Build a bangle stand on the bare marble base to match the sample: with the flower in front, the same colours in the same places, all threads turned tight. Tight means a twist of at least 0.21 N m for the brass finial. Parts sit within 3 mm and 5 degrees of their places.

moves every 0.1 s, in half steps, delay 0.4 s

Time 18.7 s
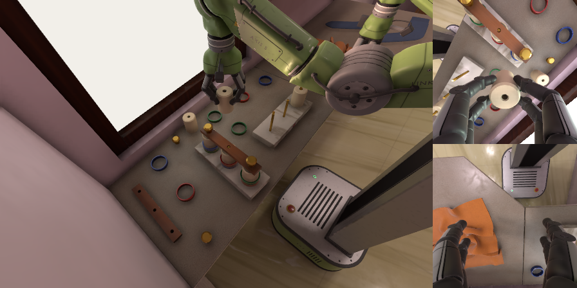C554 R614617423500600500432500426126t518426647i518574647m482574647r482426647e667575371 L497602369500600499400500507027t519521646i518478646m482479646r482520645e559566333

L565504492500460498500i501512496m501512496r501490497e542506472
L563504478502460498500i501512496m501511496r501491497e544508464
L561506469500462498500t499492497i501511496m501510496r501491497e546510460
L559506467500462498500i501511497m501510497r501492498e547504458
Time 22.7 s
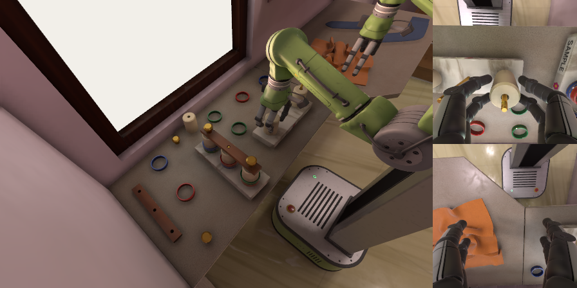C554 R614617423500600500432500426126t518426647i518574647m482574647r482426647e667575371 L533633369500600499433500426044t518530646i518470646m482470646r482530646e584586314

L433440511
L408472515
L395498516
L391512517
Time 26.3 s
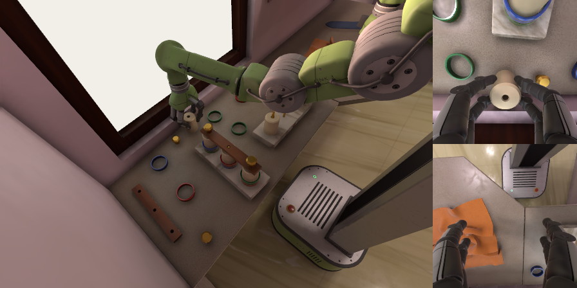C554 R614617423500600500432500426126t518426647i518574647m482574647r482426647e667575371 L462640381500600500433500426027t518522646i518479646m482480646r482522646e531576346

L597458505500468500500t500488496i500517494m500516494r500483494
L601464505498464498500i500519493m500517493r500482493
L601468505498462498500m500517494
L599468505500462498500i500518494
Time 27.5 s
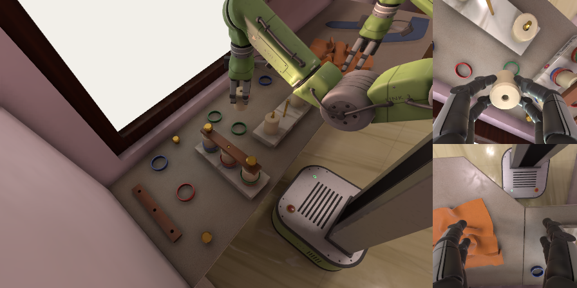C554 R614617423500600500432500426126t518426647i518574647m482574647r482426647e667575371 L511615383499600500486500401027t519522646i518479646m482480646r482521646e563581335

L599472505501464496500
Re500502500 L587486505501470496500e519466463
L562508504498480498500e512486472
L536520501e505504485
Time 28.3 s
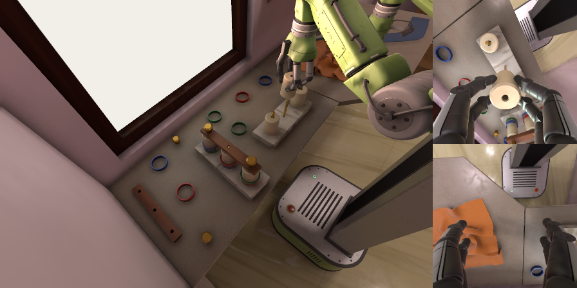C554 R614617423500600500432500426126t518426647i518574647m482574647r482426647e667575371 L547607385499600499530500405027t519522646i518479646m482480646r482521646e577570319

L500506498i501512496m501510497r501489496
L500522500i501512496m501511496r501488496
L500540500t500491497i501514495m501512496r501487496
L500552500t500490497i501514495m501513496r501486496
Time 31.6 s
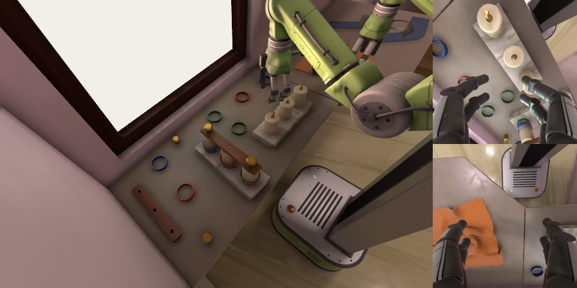C554 R614617423500600500432500426126t518426647i518574647m482574647r482426647e667576371 L531617387501600500518500402055t518536646i518464646m482464646r482536646e573576327

L400534513502526502500
L402534513502526502500
L406536514502524502500
L427542510502518502500
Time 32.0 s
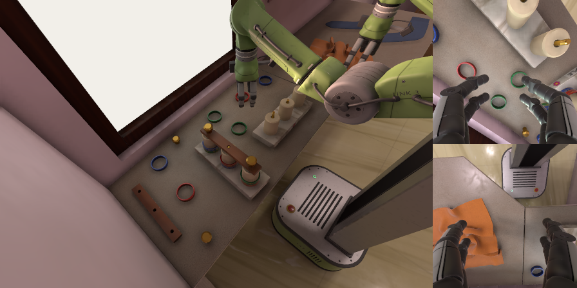C554 R614617423500600500432500426126t518426647i518574647m482574647r482426647e667576371 L510624390502600499500499400055t518536646i518464646m482464646r482536646e562576337

L454548505
L481536502
hold
hold
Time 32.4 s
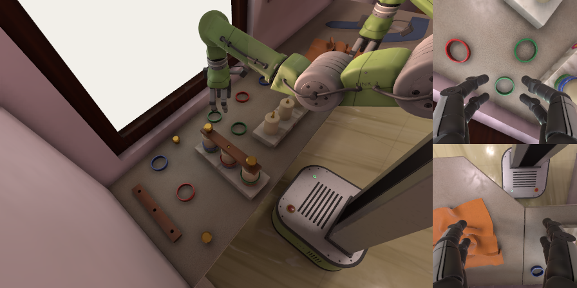C554 R614617423500600500432500426126t518426647i518574647m482574647r482426647e667576371 L490631393502600499482500402055t518536646i518464646m482464646r482536646e548575345

hold
L502522500502498502500
L502542500501498504500
L502548498
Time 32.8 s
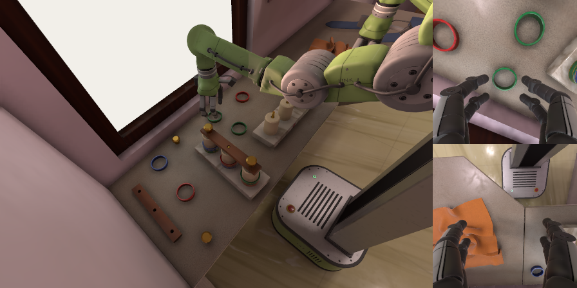C554 R614617423500600500432500426126t518426647i518574647m482574647r482426647e667576371 L483638394502600500478500402055t518536646i518464646m482464646r482536646e544576347

L502538498t500498500i500503500m500503500r500498500
L502524498t500495500i500505500m500505500r500495500
L502510498
Lt500496500i500505500m500505500
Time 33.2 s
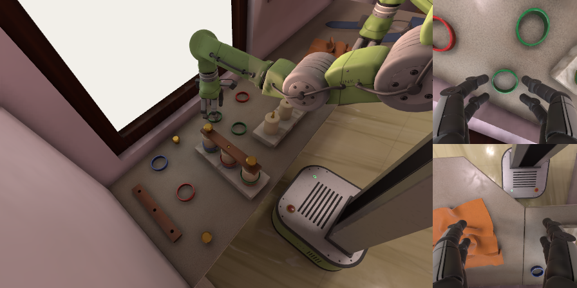C554 R614618423500600500432500426126t518426647i518574647m482574647r482426647e667576371 L484643394500600500479500402055t518536646i518464646m482464646r482536646e545578347

Lt500496500i500504500m500504500r500496500
Lt500492499i500513498m500512498r500488498
Lt500480494i500529490m500529490r500471491
Lt500471489i500541482m500541482r500460483
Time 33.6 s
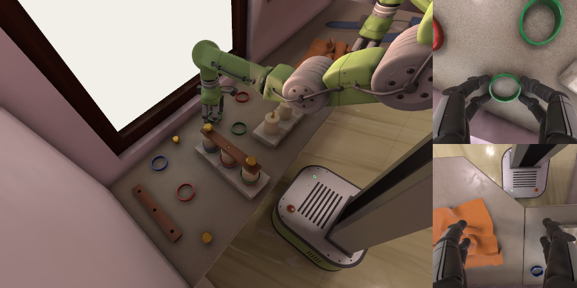C554 R614617423500600500432500426126t518426647i518574647m482574647r482426647e667576371 L484648394499600500479500402048t518532646i518468646m482467646r482532646e545579347

Lt500476491i500535485m500535486r500466486
Lt500480493i500529489m500529489r500471489
Lt500484495i500524492m500524492r500475492
Lt499486496i500521493m500521493r500478493
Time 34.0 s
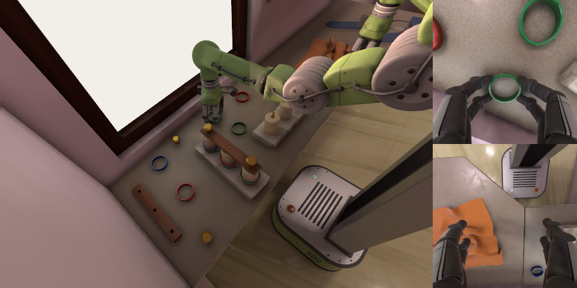C554 R614618423500600500432500426126t518426647i518574647m482574647r482426647e667576371 L484649394499600500479500402041t518529646i518472646m482471646r482529646e545579347

Lt499487496i500520494m500519494r500480494
Lt499488497i500518495m500518495r500482495
Lm500518495
L508486500t499488497i500518495m500517495
L518462500r500482495
L542446502500496500500
L575446504500488500500
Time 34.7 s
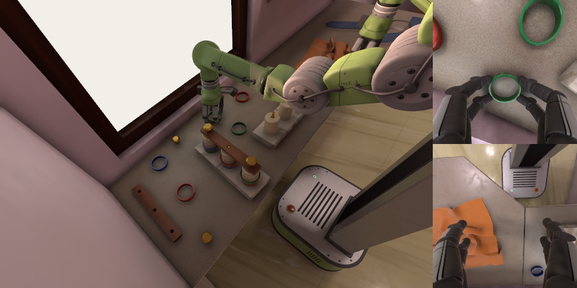C554 R614617423500600500432500426126t518426647i518574647m482574647r482426647e667576371 L484649394499600500479500402041t519529646i518472646m482471646r482529646e545579347

L596452509500482500500
L602456510500480498500
L602456510498480498500
L602458510498480498500
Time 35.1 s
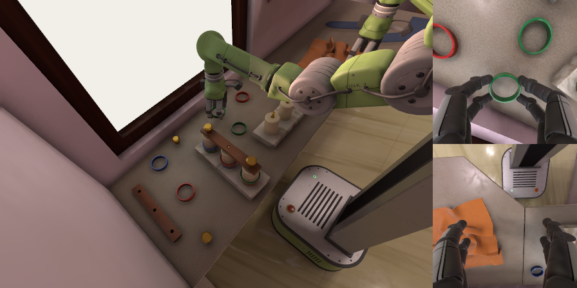C554 R614618423500600500432500426126t518426647i518574647m482574647r482426647e667576371 L489641394499600501481500402041t518529646i518472646m482471646r482529646e548579345

L602458508498478498500
L602458508501478496500e540488473
Re500498498 L602458508501478496500e533484476
L604458510498480498500
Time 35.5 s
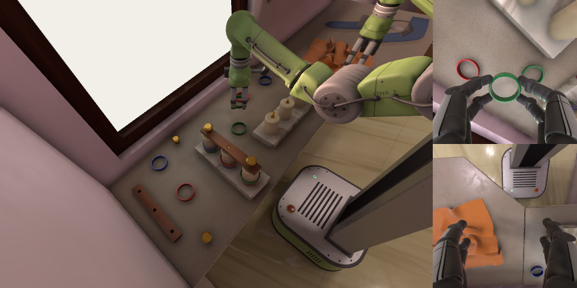C554 R614617423500600500432500426126t518426647i518574647m482574647r482426647e667576371 L510631396498600500495500400041t518529646i518472646m482471646r482529646e560580339

L604458510498480498500
L602456510500480498500
L602466510501480496500
L600480509498480498500
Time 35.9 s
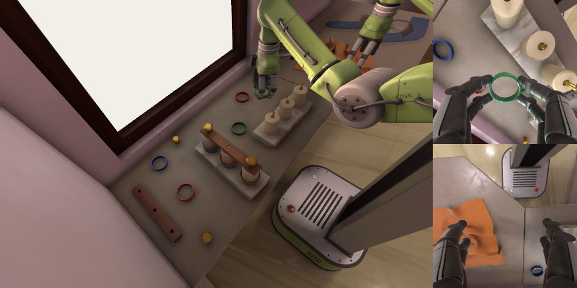C554 R614617423500600500432500426126t518426647i518574647m482574647r482426647e667575371 L531623398499600501511501401041t518529646i518472646m482471646r482529646e569578333

L584504506498484498500
L556532503
L528540501501496496500
L510522500
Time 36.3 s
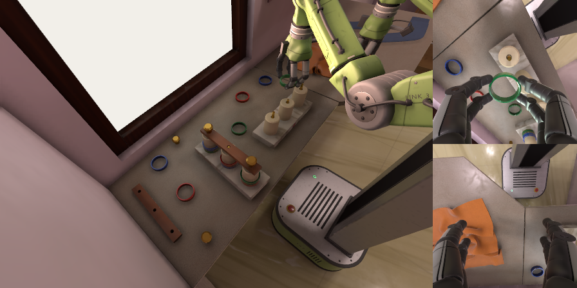C554 R614617423500600500432500426126t518426647i518574647m482574647r482426647e667576371 L552615400499600500525501403041t518529646i518472646m482471646r482529646e573576330

hold
hold
L500500500
L500508500
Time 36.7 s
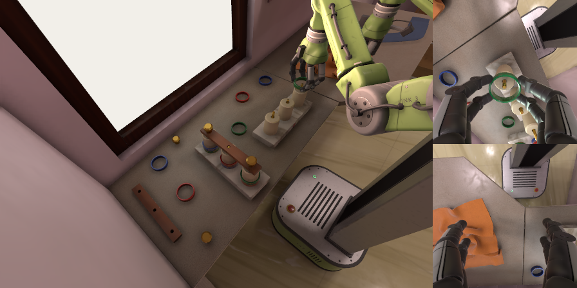C554 R614617423500600500432500426126t518426647i518574647m482574647r482426647e667576371 L562620400500600500531500405041t518529646i518472646m482471646r482529646e574580328

L500522500
L500536500
L500546500
L500556500
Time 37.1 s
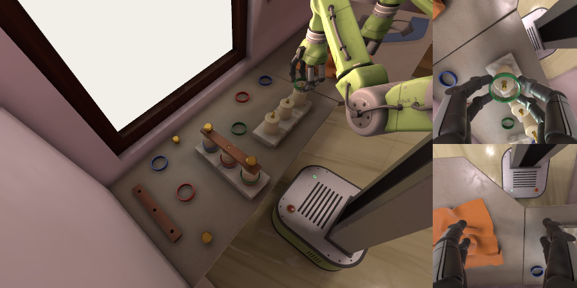C554 R614617423500600500432500426126t518426647i518574647m482574647r482426647e667576371 L562620400500600500531500405041t518529646i518472646m482471646r482529646e574581328

L500572500
L500570500
L500550498
L500526498
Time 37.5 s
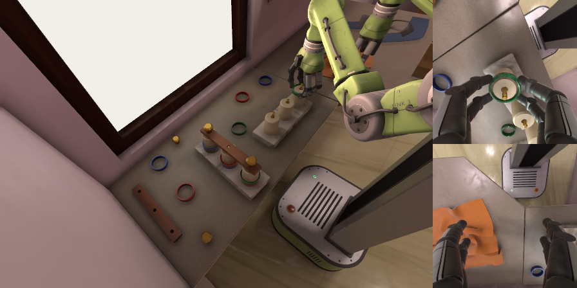C554 R614617423500600500432500426126t518426647i518574647m482574647r482426647e667576371 L562629401500600500531500405041t518529646i518472646m482471646r482529646e574584327

L498512498
Lt500494499i500509498m500509498r500491498
L500500498t500499500i500501500m500500501r500499500
Lt500501500i500499500m500499500r500501500
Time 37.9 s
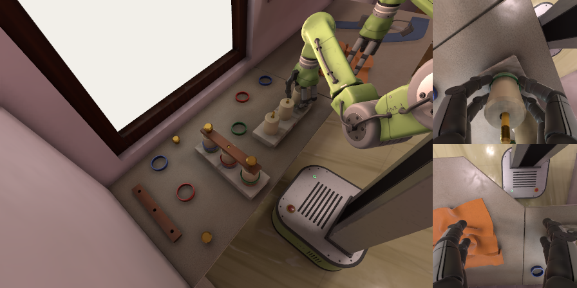C554 R614617423500600500432500426126t518426647i518574647m482574647r482426647e667576371 L562641401500600500531499405041t518529646i518472646m482471646r482529646e574589326

L500500500t500502500i500499500m500499500r500502500
Lt500502500i500499500m500498500r500502500
Lt500503500i500498500m500498500r500503500
Lt500505500i500494500m500495500r500505500
Lt500504500i500493500m500494500r500506500
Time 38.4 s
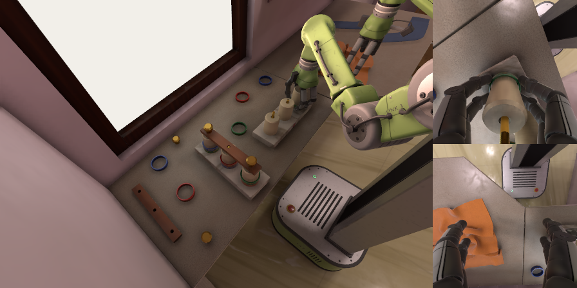C554 R614617423500600500432500426126t518426647i518574647m482574647r482426647e667576371 L562642401500600500531500405045t519530646i518470646m482469646r482530646e575589325

Li500495500m500496500
L498500500i500498500r500502500
hold
hold
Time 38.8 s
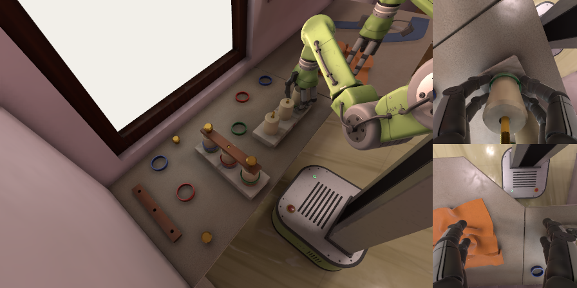C554 R614617423500600500432500426126t518426647i518574647m482574647r482426647e667576371 L562642401500600500531500405052t519535646i518467646m482467646r482534646e575589325

Lr500499500
hold
L500494498
L500468498
L500436500
L500408500500500502500
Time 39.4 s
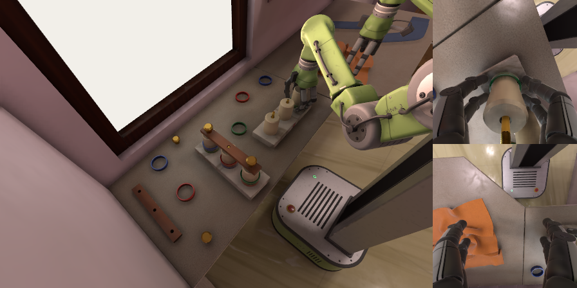C554 R614617423500600500432500426126t518426647i518574647m482574647r482426647e667576371 L562642401500600500531500405056t519536646i518464646m482464646r482537646e575589325

L500394502
L490392518
L481406537
L466444561
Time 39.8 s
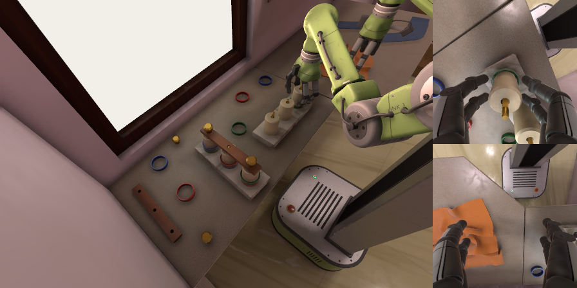C554 R614617423500600500432500426126t518426647i518574647m482574647r482426647e667576371 L562633401500600501531500405056t519536646i518464646m482464646r482536646e574588326

L456488577
L453526585
L453550587
L451560586
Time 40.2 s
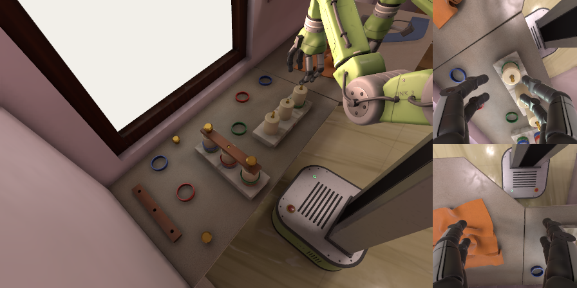C554 R614617423500600500432500426126t518426647i518574647m482574647r482426647e667576371 L559612406500600500531501405056t519536646i518464646m482464646r482536646e573578333

L453560587
L453560585
L456562581
L468564561
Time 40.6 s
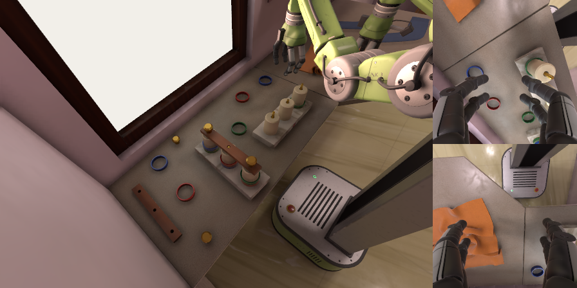C554 R614617423500600500432500426126t518426647i518574647m482574647r482426647e667576371 L549619423500600499531499405056t519536646i518464646m482464646r482536646e568578351

L481560537
L491540515
hold
L501502496
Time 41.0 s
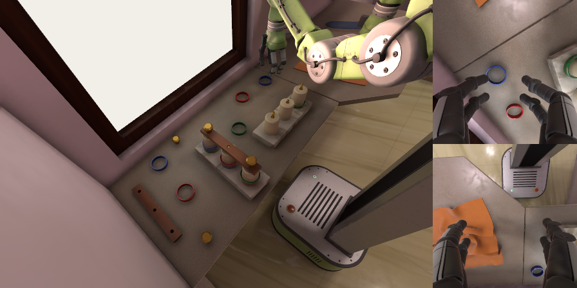C554 R614618423500600500432500426126t518426647i518574647m482574647r482426647e667576371 L540632441500600498530498405056t519536646i518464646m482464646r482536646e562578367

hold
hold
hold
L500520500
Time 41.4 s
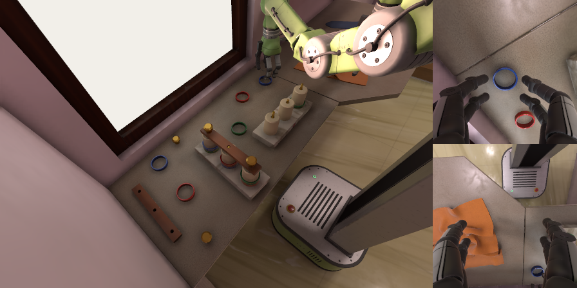C554 R614618423500600500432500426126t518426647i518574647m482574647r482426647e667576371 L538638444500600499531499405056t519536646i518464646m482464646r482536646e561577371

L500540498
L500546498
L500538498t500497500i500503500m500503500r500498500
L500524498t500495500i500505500m500505500r500495500
